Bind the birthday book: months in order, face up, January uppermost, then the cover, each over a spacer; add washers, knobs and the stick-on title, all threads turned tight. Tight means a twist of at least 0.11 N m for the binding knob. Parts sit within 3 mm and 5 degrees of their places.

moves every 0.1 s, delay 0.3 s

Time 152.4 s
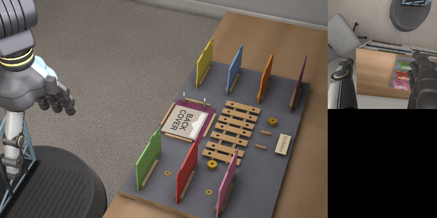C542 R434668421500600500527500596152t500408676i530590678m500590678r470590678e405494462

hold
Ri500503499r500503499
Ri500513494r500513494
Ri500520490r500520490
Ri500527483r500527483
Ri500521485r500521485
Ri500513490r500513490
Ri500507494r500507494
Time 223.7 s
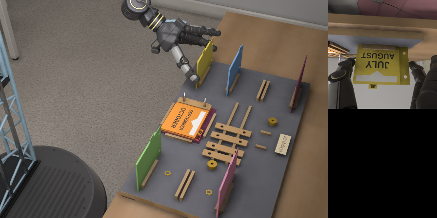C542 R525731567577556470536500593150t500413676i530625657m500585678r470624657e426609653

Ri500493506m500492503r500495505
R500496500t500502501i500493506m500491502r500493506
R500488500t500504501i500492506m500494501r500492506
R500479499i500492506r500492506
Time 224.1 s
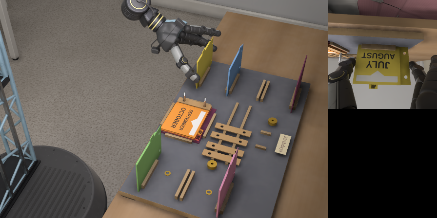C542 R525731567577556470536500593148t500414676i530624657m500586678r470624658e426609653

R500474498500501501500i500492506r500493505
R499476495500502504500i500492505r500492505
R499483491501503507500
R498491485502505511500m500494502r500495503
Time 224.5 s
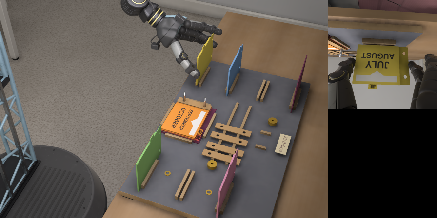C542 R525727567577556470536500593146t500414676i530615665m500583678r470615665e426605654

R497497481502506515500i500498501
R497499479503507518500
R496500479503507519500
R497500478503508520500
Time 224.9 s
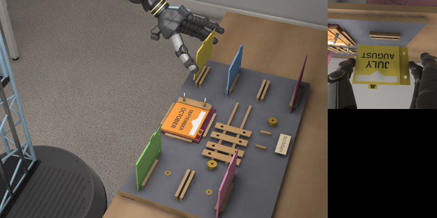C542 R524720562569565467541503591146t500414676i530607670m500584678r470606670e435590651

R496501478503508520500
R497500478504507520500
R497501479505506518500
R497500479505505517500
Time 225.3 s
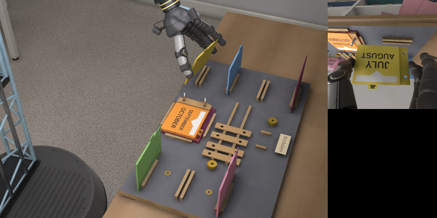C542 R522720554546581463548512587146t500414676i530606670m500584679r470605671e455569636

R496501481505504516500
R497501482506504515500
R497501481507503515500
R498501480508503514500e525486427
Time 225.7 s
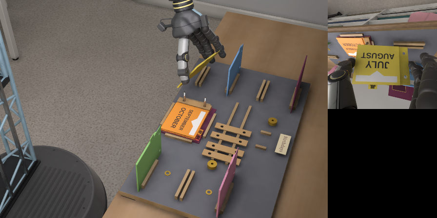C542 R520721546523591465551520584146t500414676i530606670m500584679r470605671e472554611

R497501480508502514500e520490432
R496502480510502515500e517495432
R496502479512501516500e515500431
R496502477514501515500e512504432
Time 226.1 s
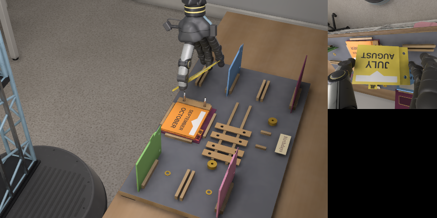C542 R518722538503596472550522584146t500414676i530606670m500584679r470605671e484547585

R496502476515500515500
R496502476515499514500
R496503476516499514500
R496504476516499514500
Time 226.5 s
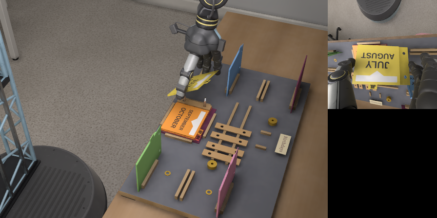C542 R516722530483598487546519587146t500414676i530606670m500584679r470605671e490546559

R496504476516499514500
R496505478515499513500
R496507480513499512500
R496511485510500509500
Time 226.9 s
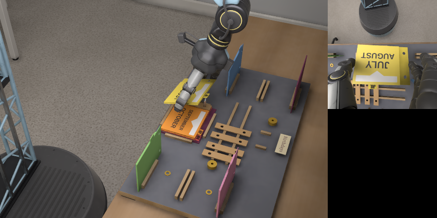C542 R514723522466594504541511590146t500414676i530606670m500584679r470605671e492552532

R498516491506500506500
R498514496503500503500
hold
R500501500
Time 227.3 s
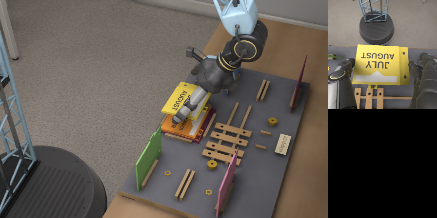C542 R513726514450584521539500592146t500414676i530606670m500584679r470605671e491565515

hold
hold
R500504499501500500500
R499507498
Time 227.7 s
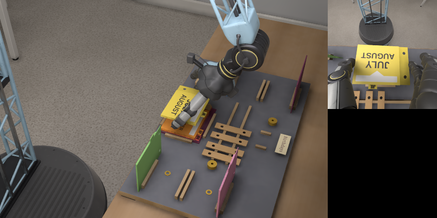C542 R512729513449583522539500592146t500414676i530606670m500584679r470605671e492571512

R499509497
R500508499
R500508500500501498500
R499509501499500495500
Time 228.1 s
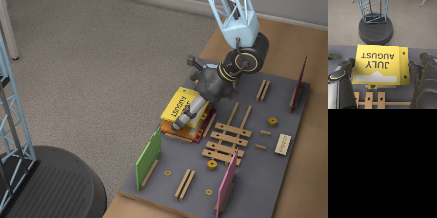C542 R512731513449583523539499592146t500414676i530606670m500584679r470605671e491573512

R498509500497500493500
R498509501496500492500
R499508501496500492500
R499506500497500494500t500503501m500496501
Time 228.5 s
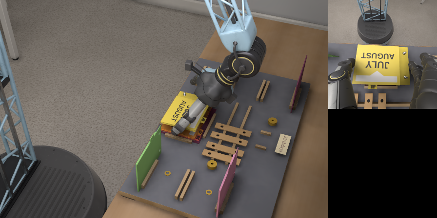C542 R512735513452585522539498592146t500414676i530606670m500584679r470605671e491574511

R500504500499500496500t500501500m500499500
R500503500t500499500m500501500
hold
Rt500499500m500501500
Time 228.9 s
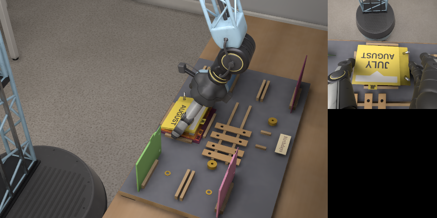C542 R512738513460590518539499592146t500414676i530606670m500584679r470605671e491571512

Rt500499500
Rt500498501m500501501
hold
R501496499e501498503
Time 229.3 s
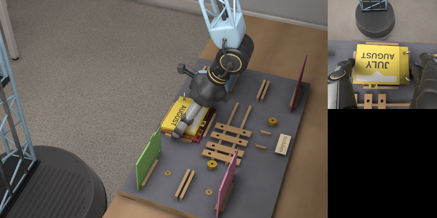C542 R512738513461590518539498592150t500413676i530606670m500585678r470605671e491571512

R503488499
R505481498499502500500i500501499r500501499
R505478498498506499500i500510494m500501499r500510494
R504481498497510499500t500500499i500513492m500502499r500514491
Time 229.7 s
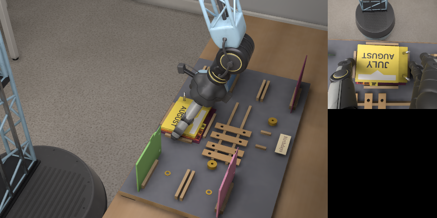C542 R512738513461590518539498592152t500410676i530606670m500587679r470605671e491570512

R503485499496514499500t500499499i500513491r500514490
R501490499496516499500i500508493r500508493
R501493500495517498500i500505495r500505495
R500495500495518498500i500505496r500504496
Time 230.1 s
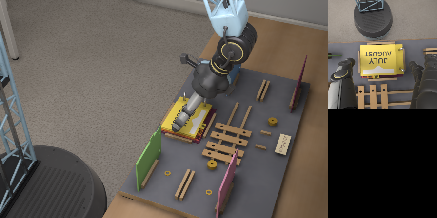C542 R514730512464591519548501588152t500411676i530617663m500588678r470617664e491563513

R500496500495518498500i500505496r500503497
R500497500495518498500t500504500i500505495m500497500r500505495
R499498500494518498500t500507500m500493500
R500498500494518498500t500510500m500491500
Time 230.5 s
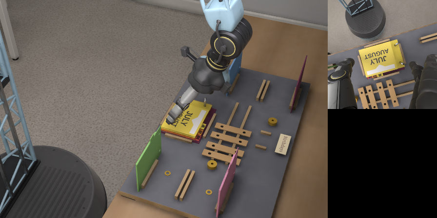C542 R515727512471594521568505573152t500410676i530620661m500588678r470620661e490557513

R501498500494518498500t500510500m500490500
R503498499495517498500t500509500m500490500
R504499498495517498500t500507500m500490500e500492510
R506499497494518497500t500506500m500490500
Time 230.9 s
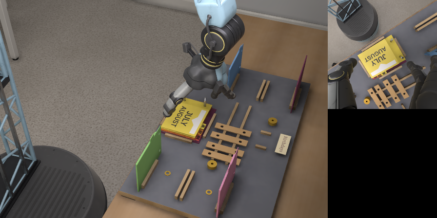C542 R515726512479596519585508553138t500418676i530624657m500579679r470619662e489553515

R508499497494518498500t500506500m500489500
R511498496494518498500t500507500m500489500
R514499494495517498500t500508500m500489500
R517499494495517497500t500508500m500496500
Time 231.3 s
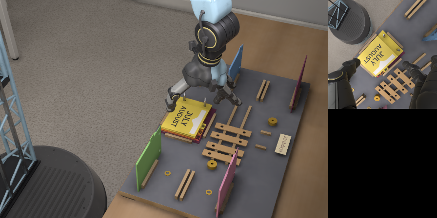C542 R517726511486598517594508532119t500426676i530624657m500568678r470619662e489550518

R520499493494518497500t500508500m500496500
R525499491494518497500t500509500m500496500
R529500490494518498500t500509500
R532500487494517498500t500500499i500499502m500496500r500505496
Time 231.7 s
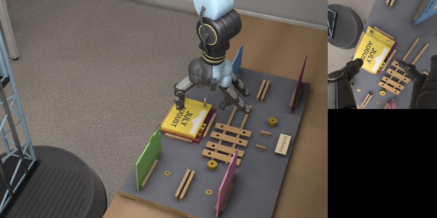C542 R523725508493599511600506504098t500435676i530624657m500556678r470619662e490550522

R533500488495517497500i500501500m500499500r500506495
R529504488495515497500t500500499
R524509490496512498500t500505500e506522518
R516515494497508499500t500503500i500499501m500497499r500501499
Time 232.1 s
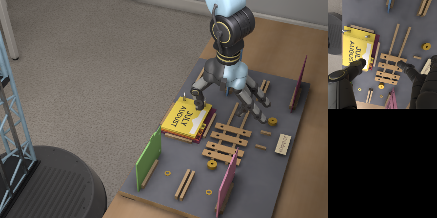C542 R535725504498600505598503478087t500441676i530625657m500552678r470620661e492553530

R509517497498504499500t500503500i500497503m500495499r500497503
R502514499t500502500i500500499m500501500r500500499
R499508499i500501499r500501499
hold
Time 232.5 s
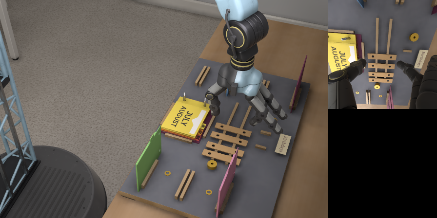C542 R545729500500600500593500463084t500443676i530624658m500550678r470624657e494561537

hold
Rm500501500
R500500500
R501506500
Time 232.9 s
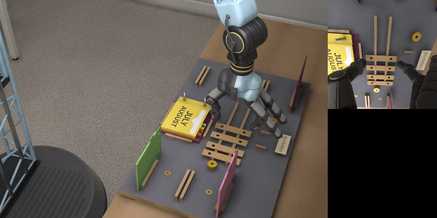C542 R544732500501600500593499463084t500444676i530625657m500552678r470625657e495565537

R501512500
R500514499
R500511499
hold
R500502500
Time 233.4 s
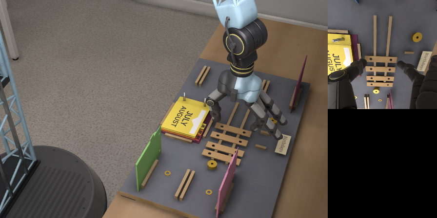C542 R545735500501600500593499463084t500445676i530625657m500552678r470625657e495567537

hold
Rt500502500m500498500
Rt500505500m500495500
Rt500505500
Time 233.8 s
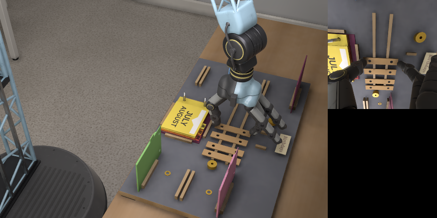C542 R545738500501600500593499463084t500445676i530625657m500552678r470625657e495570536

Rt500505500m500495498
Rt500505498m500495496
Rt500502499m500497498
Rt500503500i500498502m500493501r500497503
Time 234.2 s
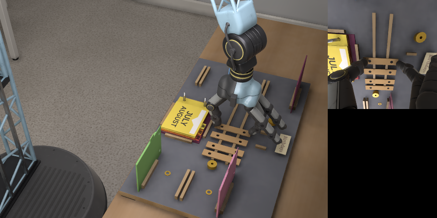C542 R545738500501600500593499463077t500448676i530625657m500549678r470625657e495570536

Ri500495504r500494505
Rt500505501i500494505m500491498r500494505
Rt500506500i500495504m500492496r500495504
Ri500493505m500493497r500494504
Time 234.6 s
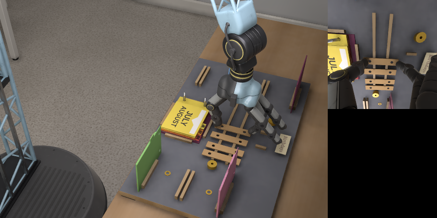C542 R545738500501600500593499463076t500449675i530625657m500548676r470625657e495570536

hold
Ri500494504r500494504
hold
R499495501
